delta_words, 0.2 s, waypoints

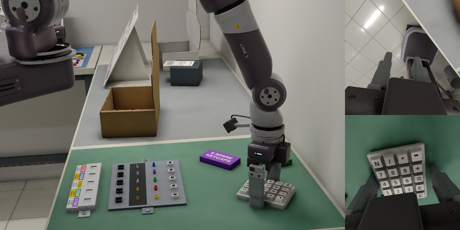R 178 501 855, 0 100 0, -50 0 -87, 94. L -387 340 1400, 0 100 0, 67 0 -74, 39. Base. Camera 513, -1 35 94, 100 4 0

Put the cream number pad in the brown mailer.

R up 1 close 2 L right 1 B500500500
